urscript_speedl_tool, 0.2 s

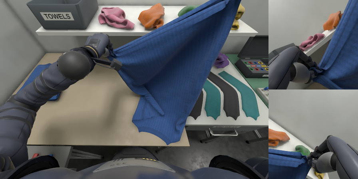R 272 65 361, -2 83 56, -3 -56 83, 0, tips 15 40 124, 21 50 126, 3 45 125, -13 47 121, -28 49 110. L -108 274 401, 9 80 60, -12 61 -79, 0, tips 15 -41 124, 21 -51 126, 2 -48 126, -12 -47 122, -28 -88 109. Base. Head 0 54. Camera 596, 0 81 58, 100 0 0

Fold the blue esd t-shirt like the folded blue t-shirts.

speedl(in_tool([0.035, 0.022, -0.025, -0.04, 0.00, 0.00]), a=5) # right
rq_move(255) # right
set_thumb([0.000, 0.000, 0.000]) # right
set_index([0.000, 0.000, 0.000]) # right
set_middle([0.000, 0.000, 0.000]) # right
set_ring([0.000, 0.000, 0.000]) # right
set_little([0.000, 0.000, 0.000]) # right
speedl(in_tool([-0.043, -0.025, -0.050, 0.00, 0.00, 0.00]), a=5) # left
rq_move(255) # left
set_thumb([0.000, 0.000, 0.000]) # left
set_index([0.000, 0.000, 0.000]) # left
set_middle([0.000, 0.000, 0.000]) # left
set_ring([0.000, 0.000, 0.000]) # left
set_little([0.000, 0.000, 0.000]) # left
set_base([0.000, 0.000, 0.00])
set_head([0.00, 0.00])
